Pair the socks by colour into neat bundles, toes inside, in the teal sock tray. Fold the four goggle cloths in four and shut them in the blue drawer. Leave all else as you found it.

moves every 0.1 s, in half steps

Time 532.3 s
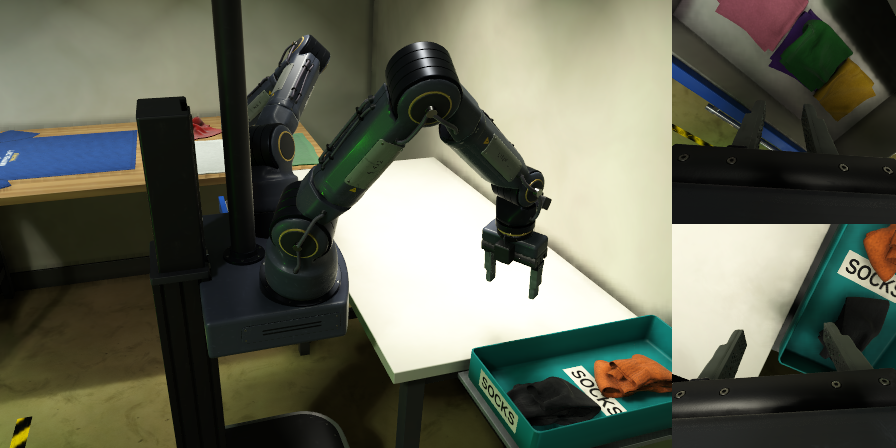C527 R590658493512599512572499431081e533550452 L436689662511599496581489443038e483577650

L463496480492468489500e466522520
L462498482492470489500
L460498481492470489497
L461500479493470487500
L460502481493470487500
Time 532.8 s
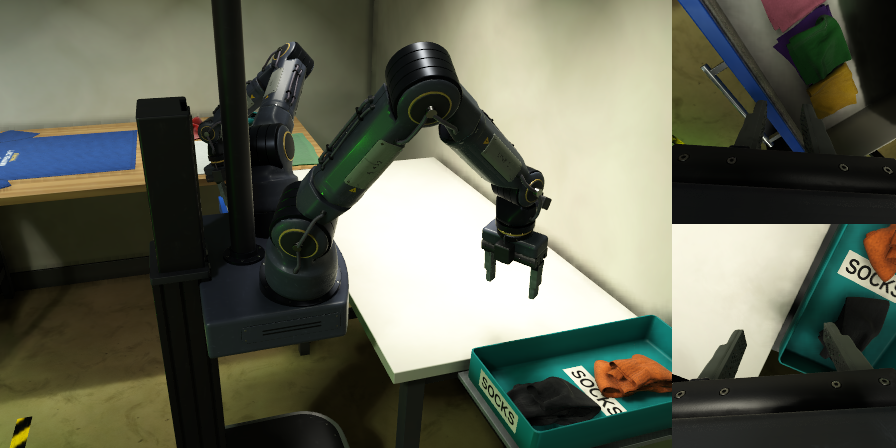C527 R590658493512599512572499431081e533550452 L425688657523597494593476473035e472582655

L460504481492470485500
L460506481494472481500
L460508481496472482500
L461512479497472480497
L461516479497474480500e426544506
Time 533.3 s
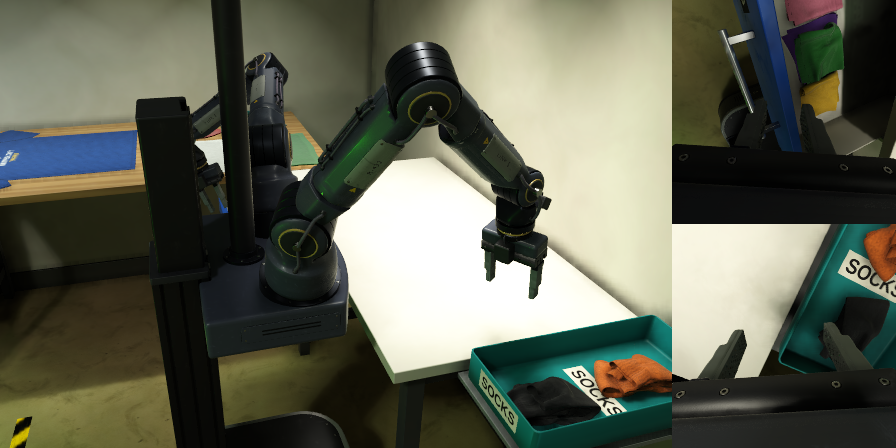C527 R590658493512599512572499431081e533550452 L414691652541591497591459501035e453591658

L460518478498474478500e428546502
L464522478500474479500e425548496
L467528477499474481500
L476542480499482486500
L487554482500490491500
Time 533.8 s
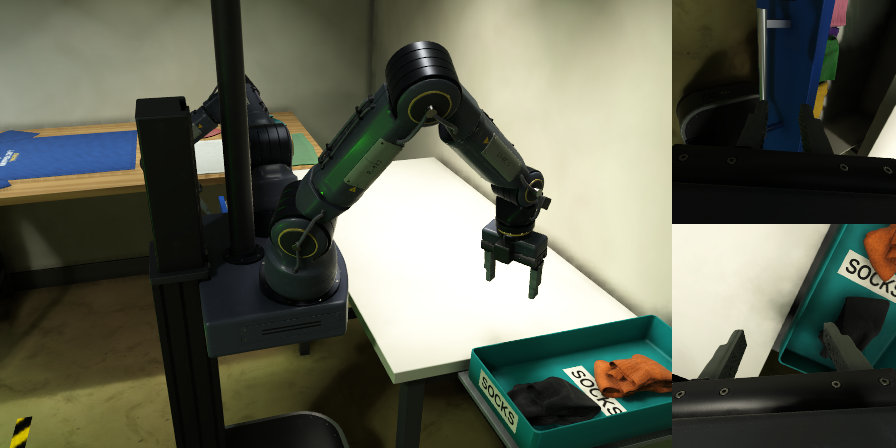C527 R590658493512598512572499431081e533550452 L405699646556583506580444521032e434604657

L498558487500494496500
L507552492
L509544496
L506530497
L504514497
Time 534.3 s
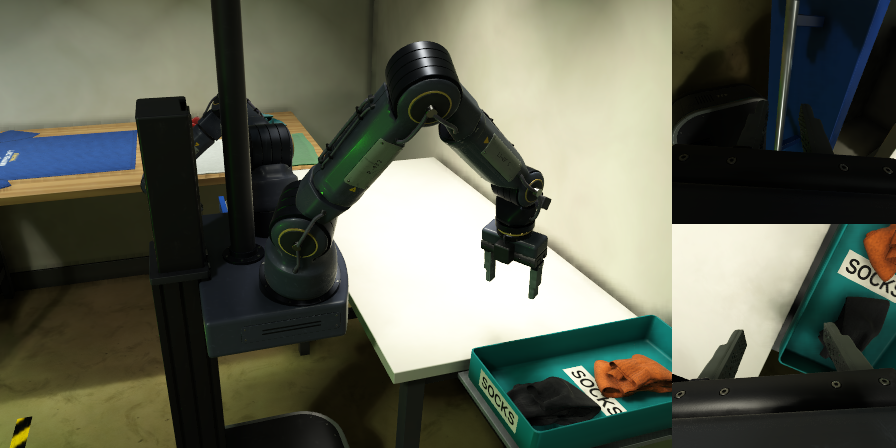C527 R590658493512599512572499431081e533550452 L406712644558581508578442523032e430614656

hold
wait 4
L501498498
hold
L500498500
Le504508502
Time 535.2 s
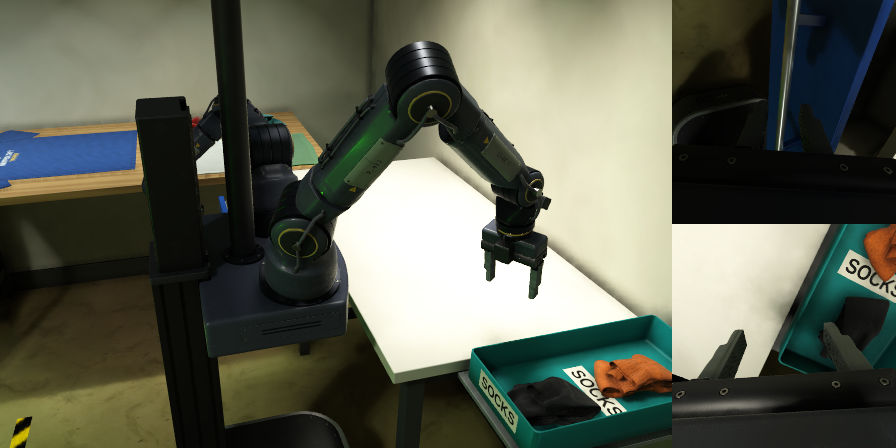C527 R590658493512598512572499431081e533550452 L407712644558581508578442523032e430614656

hold
L503502499
L507508499
L512518499
L516526500
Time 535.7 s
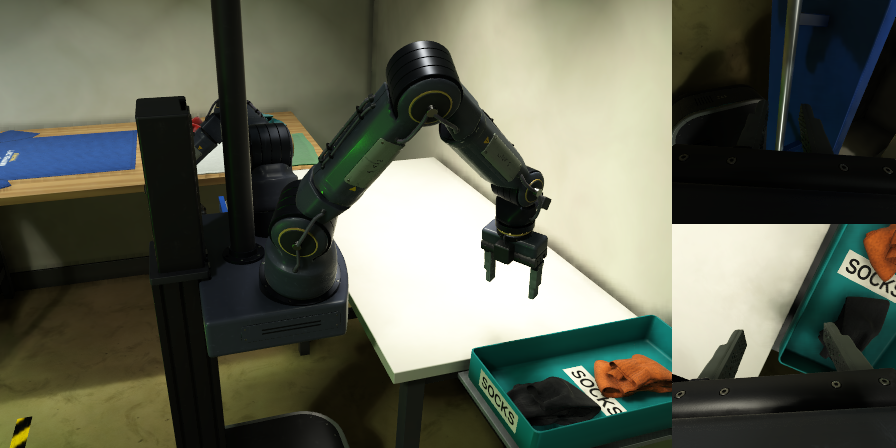C527 R590658493512599512572499431081e534550452 L409715644558581508578442523032e431616657

L520528502
L521528502
L518526501
L513520500
L509512500
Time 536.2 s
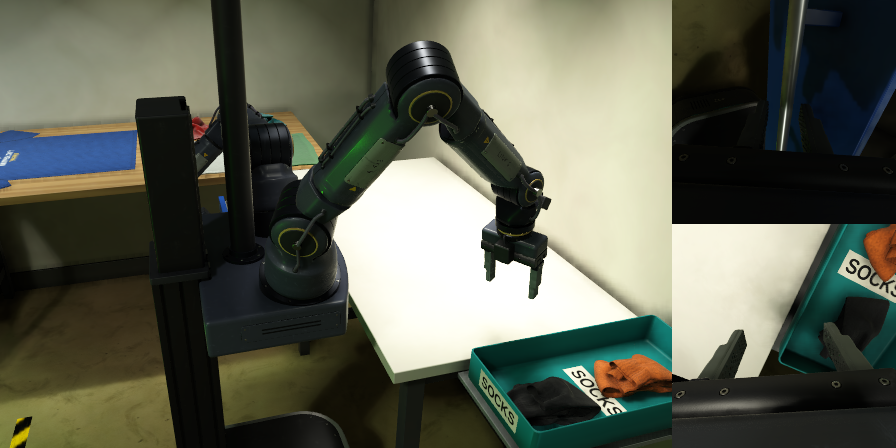C527 R590658493512599512572499431081e533550452 L413722645558581508578442523032e433620657

hold
hold
hold
L498498499500500500468
hold
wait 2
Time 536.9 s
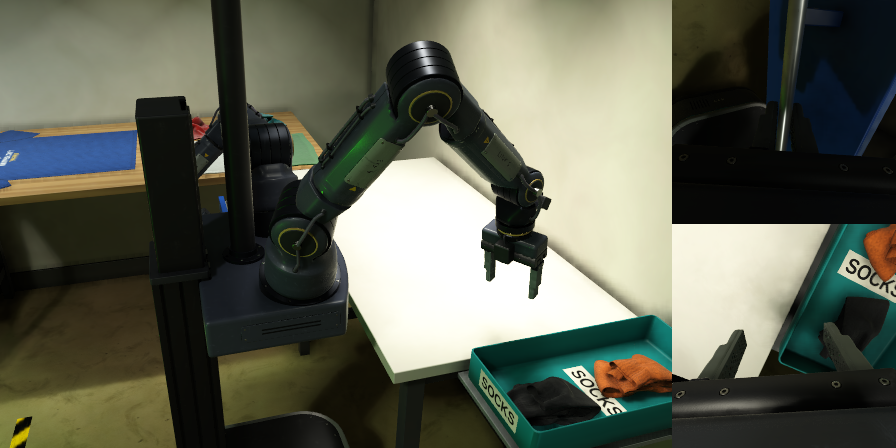C527 R590658493512599512572499431081e533550452 L414722645558581508578442523012e433620657

hold
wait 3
L504500500
L511500501
L520500504
L528500506
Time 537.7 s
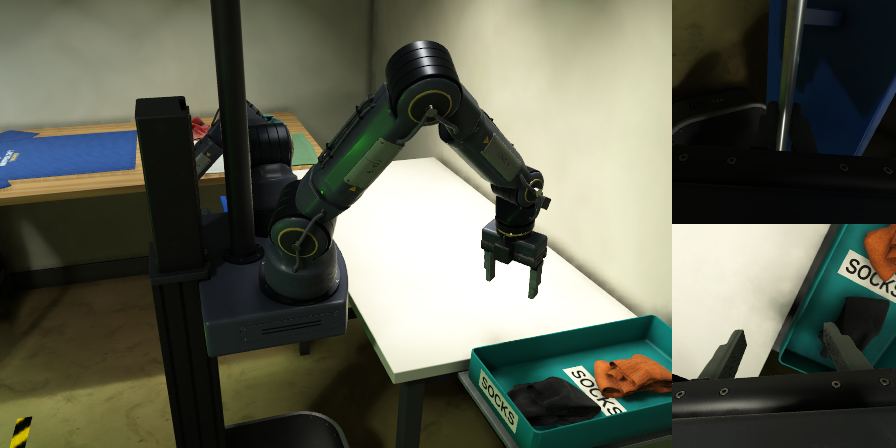C527 R590658493512598512572499431081e534550452 L416722646557582508579443523012e434619658

L538500509
L546500511e539490512
L553500515
L553500515
L556500514
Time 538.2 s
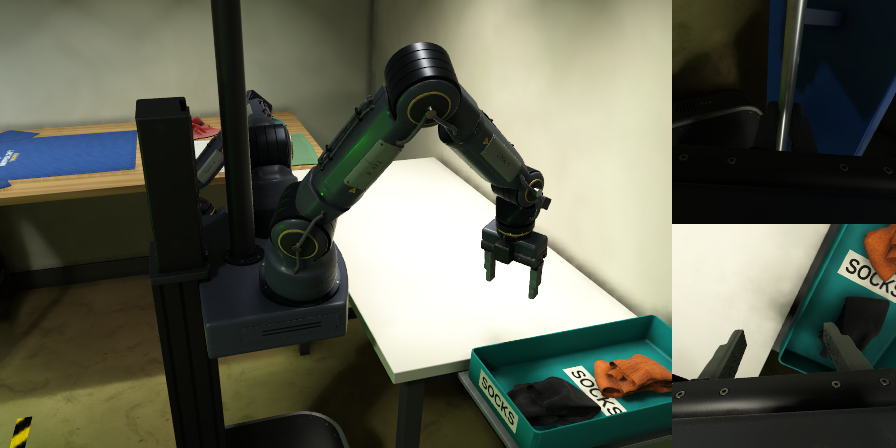C527 R590658493512598512572499431081e533550452 L428722649557582508579443523012e443616660

L555500516
L556500514
L555500516
L555500516e543490505
L555500516
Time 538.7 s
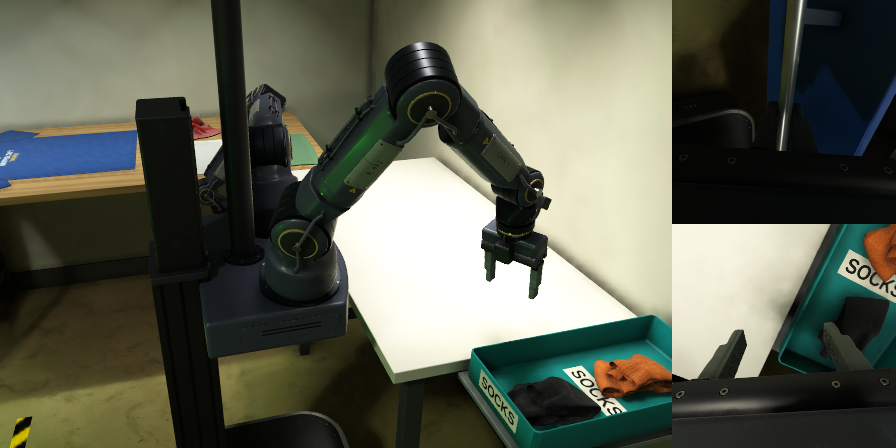C527 R590658493512598512572499431081e533550452 L441722653557582508579443523012e453612662

L555500516
L555500516
L555500516
L553500515
L553500515
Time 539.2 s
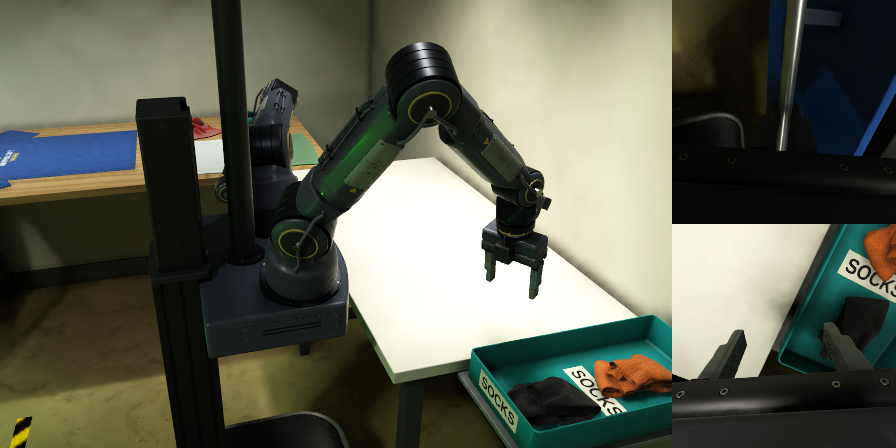C527 R590658493512599512572499431081e533550452 L456722657557582508579443523012e462608662

L555500516
L549500515
L541500513
L531500510
L525500509
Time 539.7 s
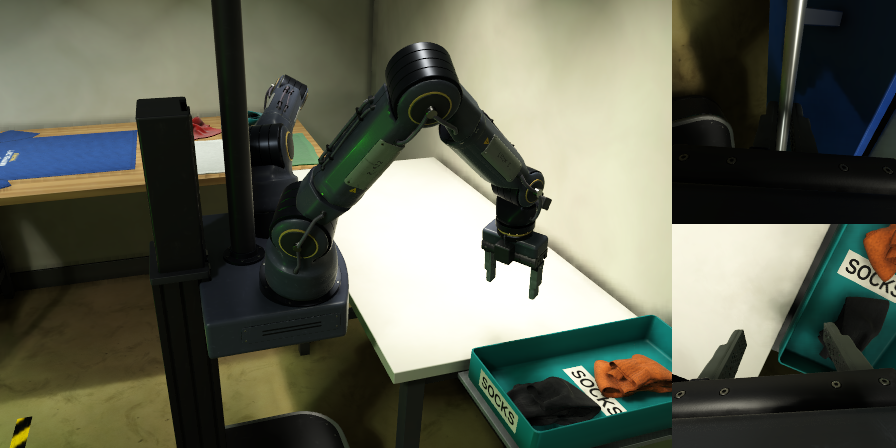C527 R590658493512599512572499431081e533550452 L467722660557582508579443523012e469605661

L521500507e522500498
L519500506e522500498
L517500507e510498499
L512500504
L507500504
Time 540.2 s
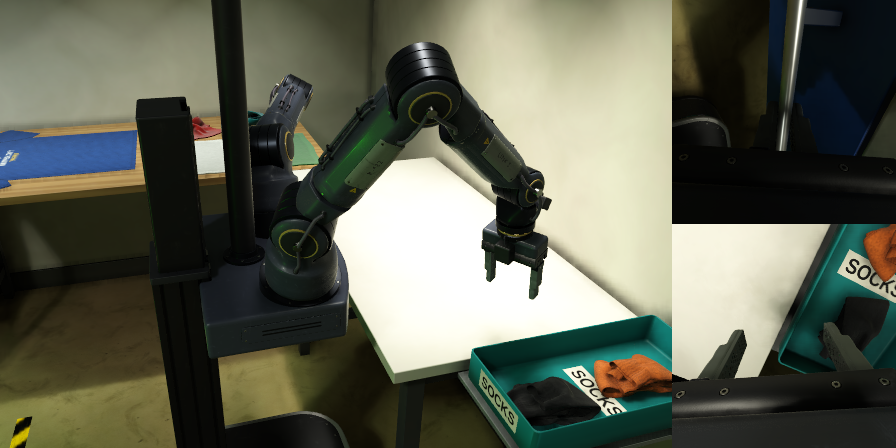C527 R590658493512599512572499431081e533550452 L471722662557582508579443523012e473605661

L504500502
hold
hold
L504500502500500500519
hold
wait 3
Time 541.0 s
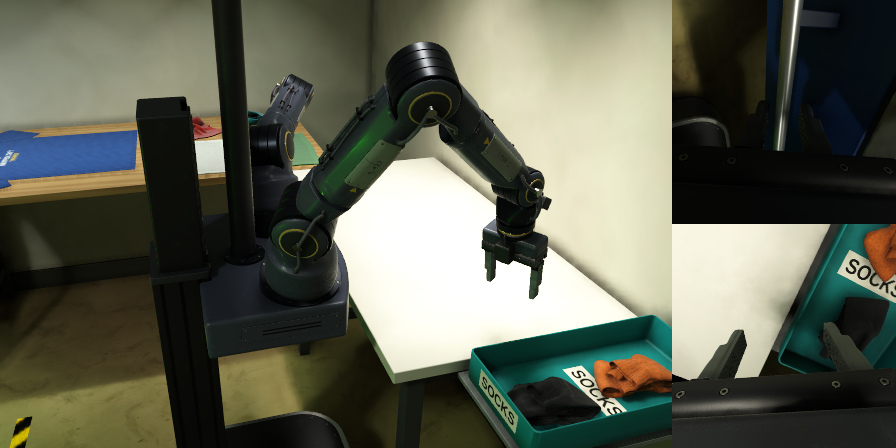C527 R590658493512599512572499431081e533550452 L472722662557582508579443523031e473604661

L496498498
hold
hold
hold
L488484498
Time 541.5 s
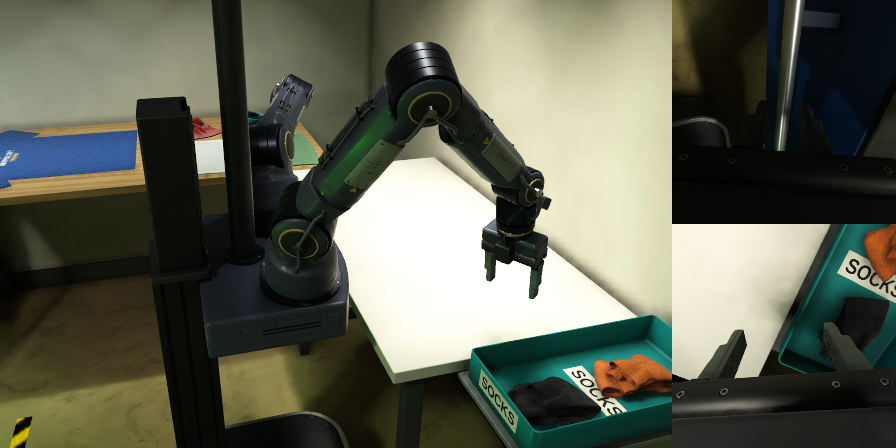C527 R590658493512599512572499431081e533550452 L472722662557582508579443523031e473604661

L475466496500500500504
L461446492
L453434490501500498522
L447430492
L447426492498500499523
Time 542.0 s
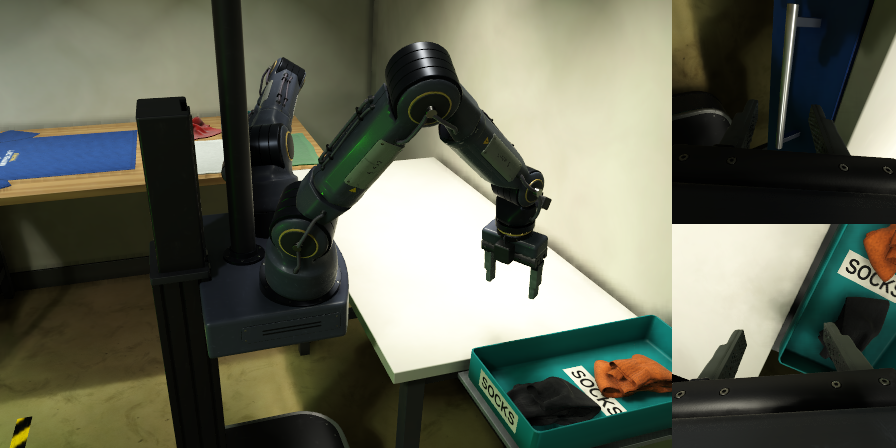C527 R590658493512599512572499431081e533550452 L461708660557582508579443523053e468593659

L450428491e485450485
L449430488500500500513e484454484
L459444491e484464487
L472460494
L484478496
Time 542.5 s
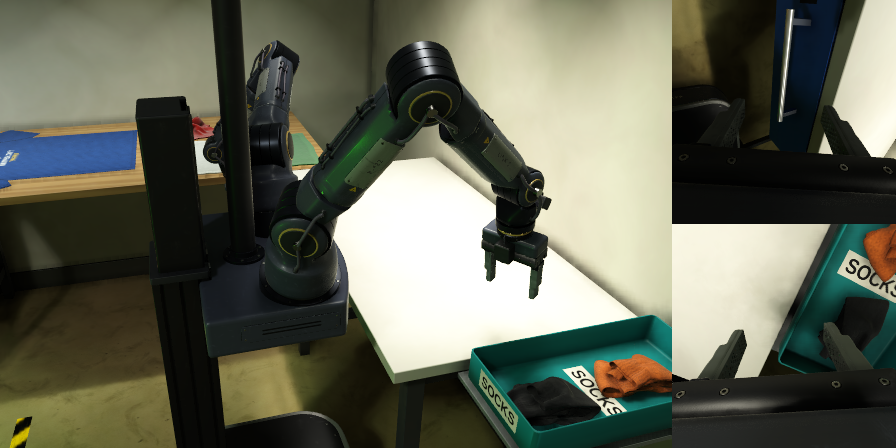C527 R590658493512599512572499431081e533550452 L449691658557582508579443524080e463581655

hold
hold
hold
hold
hold
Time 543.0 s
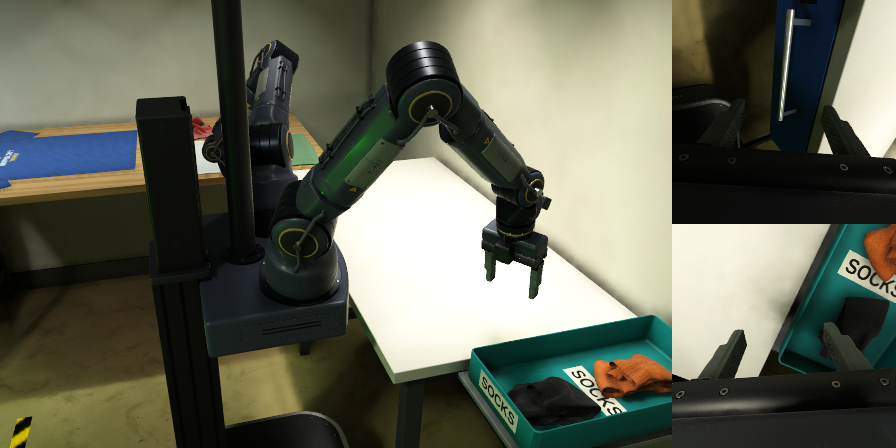C527 R590658493512599512572499431081e533550452 L449691658557582508579443524080e463581655

hold
hold
hold
hold
hold
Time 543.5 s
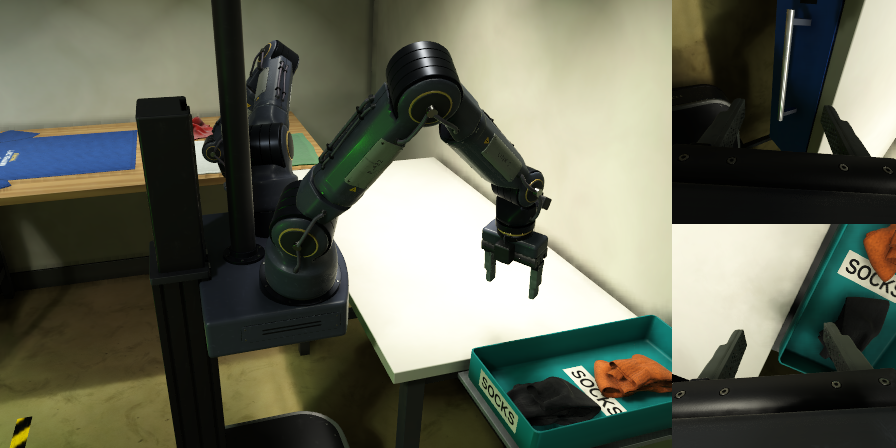C527 R590658493512599512572499431081e533550452 L449691658557582508579443523080e463581655

done
